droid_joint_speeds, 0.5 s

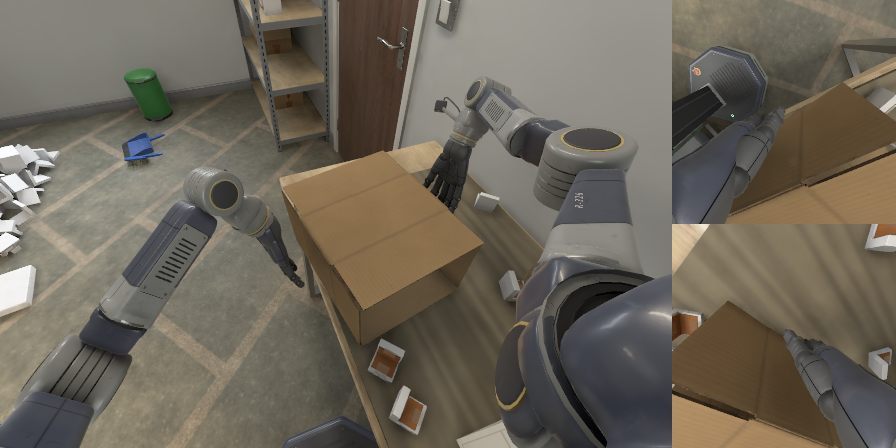R joints 44 86 -104 22 122 -104 61, 524 -390 185, -22 90 -39, -9 -41 -91, 28, tips 56 104 74, 26 140 101, 5 153 102, -18 145 97, -40 123 85. L joints 8 52 -54 81 65 -88 157, 478 -113 185, 9 -92 -39, 22 -37 90, 28, tips 55 -103 75, 27 -140 101, 4 -153 102, -18 -145 97, -40 -123 85. Torso joints 623. Base. Head -20 50. Camera 106 -28 680, 60 -22 -77, -34 -94 0

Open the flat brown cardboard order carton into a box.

[0.17, 0.05, -0.07, 0.58, 0.11, 0.24, 0.32, 0.71, 0.000, 0.000, 0.000, 0.000, 0.000, 0.000, 0.000, 0.000, 0.000, 0.000, 0.000, 0.000, 0.000, 0.000, 0.000, -0.20, 0.06, 0.01, -0.18, -0.02, 0.11, 0.04, 0.70, 0.000, 0.000, 0.000, 0.000, -0.005, -0.005, 0.000, 0.000, 0.000, 0.000, 0.000, 0.000, 0.000, 0.000, 0.000, -0.003, 0.000, 0.000, 0.000, 0.00, 0.00]
